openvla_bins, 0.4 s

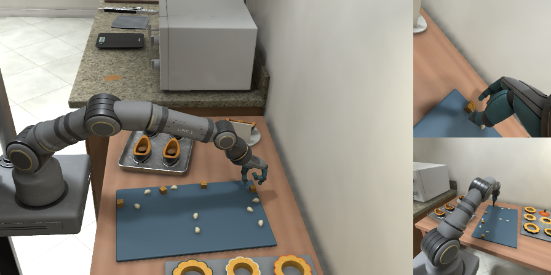R 140 133 1281, -5 82 57, 99 -6 16, 17, tips 13 19 105, 13 60 106, 6 36 62. Base. Camera 1746, 5 -82 -58

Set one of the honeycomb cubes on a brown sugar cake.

128 138 137 128 129 129 19 128 134 128 128 120 128 128 128 128 128 128 128
